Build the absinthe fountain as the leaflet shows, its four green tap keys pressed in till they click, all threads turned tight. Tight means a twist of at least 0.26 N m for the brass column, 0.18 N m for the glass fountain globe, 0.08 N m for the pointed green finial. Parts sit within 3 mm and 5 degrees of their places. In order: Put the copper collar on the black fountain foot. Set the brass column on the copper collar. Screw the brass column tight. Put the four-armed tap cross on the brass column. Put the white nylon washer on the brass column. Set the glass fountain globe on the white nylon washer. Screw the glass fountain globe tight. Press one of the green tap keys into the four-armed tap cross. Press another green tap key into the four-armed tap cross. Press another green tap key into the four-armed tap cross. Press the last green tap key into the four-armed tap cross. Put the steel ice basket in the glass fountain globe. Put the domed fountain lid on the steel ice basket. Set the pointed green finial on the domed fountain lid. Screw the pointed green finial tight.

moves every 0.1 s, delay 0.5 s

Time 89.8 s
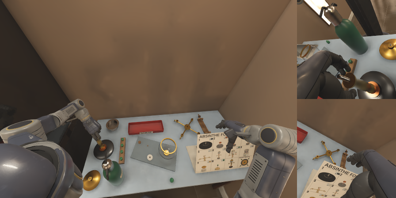C543 R586620311500600500512500599096t515488623i521606624m504606625r487607622l472604602e570630243 L409671342500600500418500557043t515482624i524425625m506425626r490459558l479460552e393586295 E518543

L501499499501449500500r500500502e493493458
L501499499500459500500r500500502l500500502
L501499499500470500500e492477492
L502499499501474500500e490464509
L501500499501475500500e491451527
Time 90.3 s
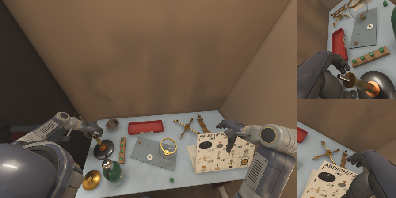C543 R586620311500600500512500599096t515488623i521606624m504606625r487607622l472604602e570630243 L408671342499600499409499459045t515483624i524423625m506423626r490460563l479461557e383589267 E518543

L500499499501484500500
L500498500500494499500
hold
hold
Lt500497500i500502500m500503500
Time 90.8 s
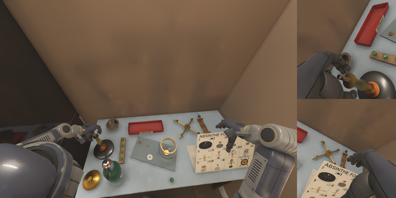C543 R586620311500600500512500599096t515488623i521606624m504606625r487607622l472604602e570630244 L409671342500600500455499411045t515483624i524423625m507423626r490460566l478461559e378578257 E518543

Lt500495500i500505500m500506500
L501499499t500495500
Lt500495500i500505500m500506500
Lt500496500i500505500m500506500
Lt500496500i500505500m500506499
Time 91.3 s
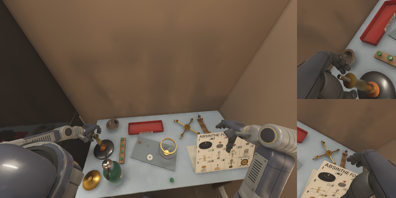C543 R586620311500600500512500599096t515488623i521606624m504606625r487607622l472604602e570630243 L409671342501600500464500407045t515483624i524423625m507423626r490460566l478461559e377569263 E518543

Lt500501500i500502500m500501499
Lt501489498i499504499m500506498l501500499
Lt502475493i499510497m499513495r500500497l501500497
Lt504464486i498516495m499518492
Lt503467487r500500497l501500497
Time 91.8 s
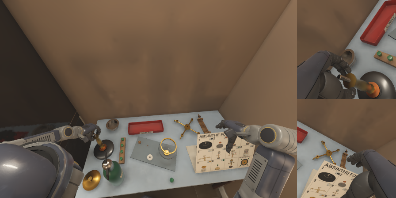C543 R586620311500600500512500599096t515488623i521606624m504606625r487607622l472604602e570630243 L409671342500600500464500407032t515478625i524431626m507431626r490460566l478461559e377569263 E518543

Lt502476492i498511497m500513495r500500497l501500498
Lt502477493l500500498
Lr499500497l500500498
Lr499500497l500500498
L500499499500509501500
L500499499500521501500r500499498l500499498
L500499498501527500500t501474492i499512497m499513495
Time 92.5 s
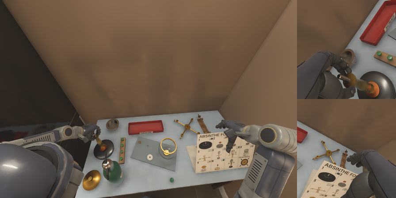C543 R586620311500600500512500599096t515488623i521606624m504606625r487607622l472604602e570630243 L409671342500600500464500407028t515475624i524432625m506432625r491460562l479461556e377569263 E518543

L500499498501530499500t500476492i499511497
L500499499500539500500t500477493r500499499l500499499e507518519
L501500499500549501500t500475492i498512496m500514495
L501499499500553500500r500499499l500499499
L500499499500553500500t501472490i498514496m500515494r500499499
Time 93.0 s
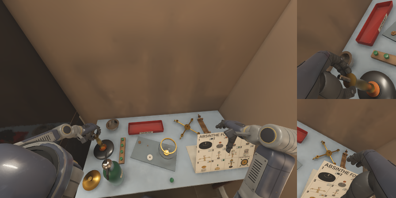C543 R586620311500600500512500599096t515488623i521606624m504606625r487607622l472604602e570630243 L408671342499600499450499413028t516475624i524432625m507432625r490460558l479460553e378578258 E518543

L501500498500554500500t502469488i498516495m500517493l500499500e516496556
L501499498500554500500t502467487m499518492r499499499
L501499498500554501500e523492551
L501499498500554501500
L501499498500553500500e523491537
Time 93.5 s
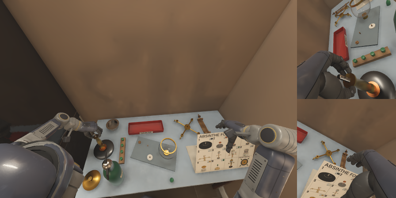C543 R586620311500600500512500599096t515488623i521606624m504606625r487607622l472604602e570630243 L409671342500600500403500475028t516475624i524432625m506432626r490458557l478459551e383588270 E518543

L501499498500549500500
L501499498500531501500
L501499498499511501500
hold
hold
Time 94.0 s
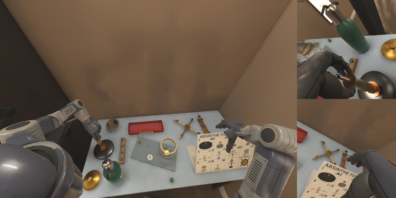C543 R586620311500600500512500599096t515488623i521606624m504606625r487607622l472604602e570630243 L409671342500600500429500570028t516475624i524432625m505432625r489457556l478458551e394585296 E518543

Lt500475492i498512497m500513495
Lt500491498i499504499m500505499
Lt500501500i500499500m500499500
L501499498501497500500t500502500i500498500m500498500
L500499498501478500500t500502500i500497500m500497500
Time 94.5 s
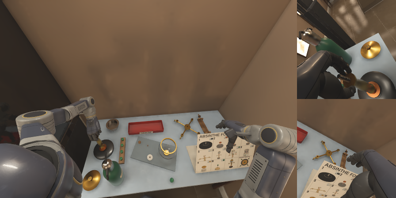C543 R586620311500600500512500599096t515488623i521606624m504606625r487607622l472604602e570630243 L409671342500600500468501595028t516475624i524432625m505432625r489457556l478458551e399583303 E518543

L500500499500457500500t500503500i500496500m500496500e488507481
L500500498500448500500t500507500i500493500m500494500r500502504l501502503
L500499498500447500500t500505500i500496500m501495500r500501504l500501503e478507462
L500498498500447500500t499502500r500502507l500501504
L500498499501447500500e479505450
L501499499501447500500r500500504l501502504
L501499499500447500500r500500502e488505446
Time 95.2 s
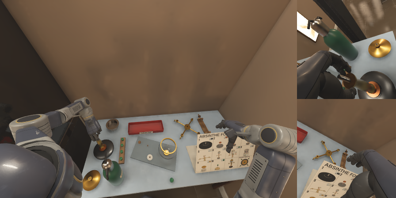C543 R586620311500600500512500599096t515488623i521606624m504606625r487607622l472604602e570630243 L408671342500600500439500579036t516479624i524428625m505429626r489457556l478458551e395584299 E518543

L501499499500447500500r500500502l501501503e491499450
L501499498501449500500
L501499498501459500500r500500501
L501499499501470500500e493479492
L501499500500474500500e489461512
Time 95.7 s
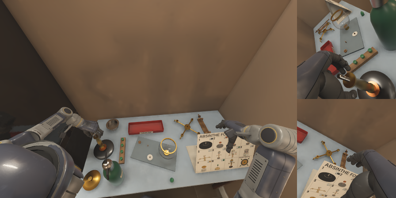C543 R586620311500600500512500599096t515488623i521606624m504606625r487607622l472604602e570630243 L408671342499600500400499499044t515483624i524424625m506424626r490460563l478460556e384588273 E518543

L501500500500475500500e490449529
L501499500501483500500
hold
hold
hold
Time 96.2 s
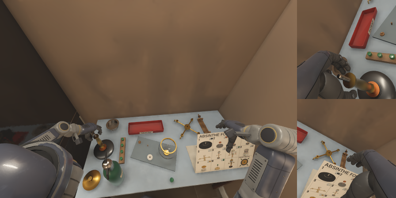C543 R586620312500600500512500599096t515488623i521606624m504606625r487607622l472604602e570630244 L409671342500600500442500418044t515483624i524424625m506424626r490460566l479461559e380583255 E518543

L500499498t500495500i500504500m500506499
hold
Lt500495500i500504500m500505500
Lt500496500i500504500m500504500
Lt500496500i500504500m500505500
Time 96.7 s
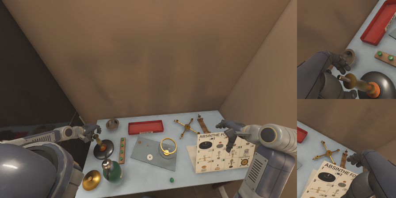C543 R586620311500600500512500599096t515488623i521606624m504606625r487607622l472604602e570630243 L409671342500600500464500407044t515483624i524424625m506424626r490460566l479461559e377568264 E518543

Lt500501500i500504500m500501500
Li500504500
Lt501489498i499504499m500505498r500500499
Lt502475493i499510497m500512496r500500497l501499498
Lt502474492i498511496m500513495
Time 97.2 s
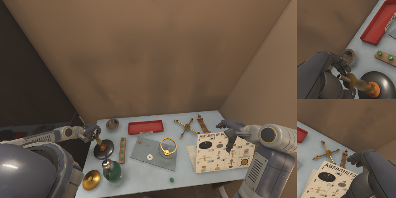C543 R586620311500600500512500599096t515488623i521606624m504606625r487607622l472604602e570630244 L409671342500600500464500407033t515478625i524430625m506430625r490460566l479461559e377568264 E518543

Li498512497r500500497l501500497
Lt502476493r500500497l501500498
Ll500500498
Lr500500497l500500498
L501499499500504500500
L500500499500515500500r500499497l500499498
L500499498500524500500
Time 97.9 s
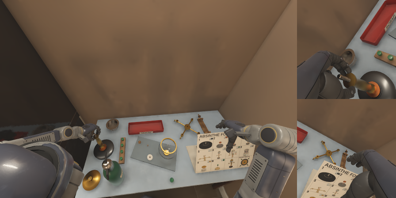C543 R586620311500600500512500599096t515488623i521606624m504606625r487607622l472604602e570630244 L409671342500600500464500407029t515475624i524432625m507432625r490460563l479460557e377568264 E518543

L500499498500528500500t502472491i499514496m499514495r500499498l500499498
L501500499500535500500t502475492i499513496m499514495r500499498l500499498e507521511
L501500499500545500500t502473491i498514496
L501500499500551500500r500499499l500499499
L501500498500553500500t502471490i498515496m500515495r500498499
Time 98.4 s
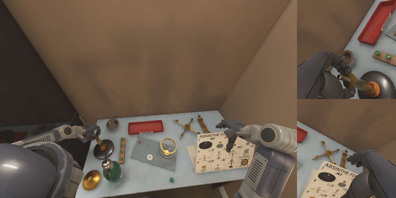C543 R586620311500600500512500599096t515488623i521606624m504606625r487607622l472604602e570630244 L408671342500600500455500411029t515475624i523432625m507432625r490460559l479460554e378576258 E518543

L501500498500554500500t502468488i498516495m500516494
L500500498500554500500t502466487i498517494m500517493e518493556
L500500498500554500500
L501500498500554501500
L501499498500553501500e524491541
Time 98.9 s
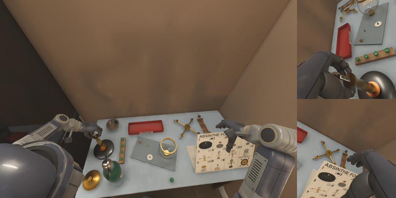C543 R586620311500600500512500599096t515488623i521606624m504606625r487607622l472604602e570630244 L409671342500600500406500465028t516475624i523432625m506432625r490458556l478458551e382588267 E518543

L500499498500553501500
L500500498499542501500
L500499498499520500500
hold
hold
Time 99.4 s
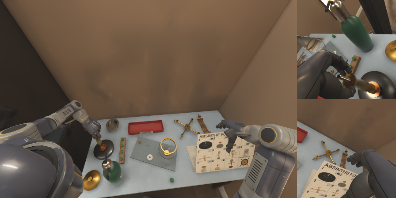C543 R586620311500600500512500599096t515488623i521606624m504606625r487607622l472604602e570630243 L409671342501600501422500562028t515475624i524432625m506432625r490457556l478458551e393586294 E518543

Lt502474491i498512496m499513495
Lt501491498i499504499m500505499
Lt500501500i500499500m500499500
L501499498500496500500t500502500i500498500m501498500
L501500498500477501500t500502500i500497500m500497500e495502493
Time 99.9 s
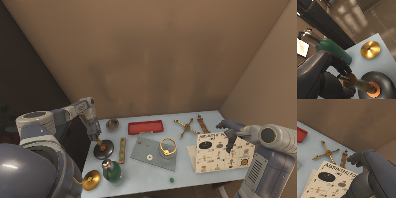C544 R586620311500600500512500599096t515488623i521606624m504606625r487607622l472604602e569630243 L408671342501600500469500595028t515475624i524432625m506432625r490457556l478458551e399583303 E518543

L500500499500457501500t501503500i500496500m500496500
L499499499501448500500t501506500i500493500m500494500r500502504l501502504e480508470
L500499498501447499500t500505500i500496500l500501503
L501499498500447499500t500502500r500502507l501502506e478507455
L501499499500447500500i500499500r500501504l500501503
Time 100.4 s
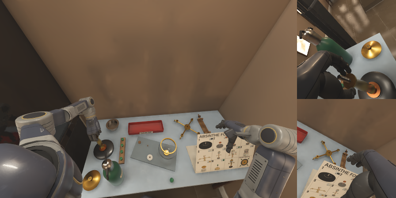C543 R586620311500600500512500599096t515488623i521606624m504606625r487607622l472604602e569630243 L409671342500600500462500593033t514478624i524430625m506430625r490457556l478458551e399584303 E518543

L501499499500447500500r500500504l500500503e483506446
L501498499501447500500r500500502l500500502
L501498498501447501500r500500502e491500447
L501499498500449500500r500500502e493492458
L501499499500459499500l501500501
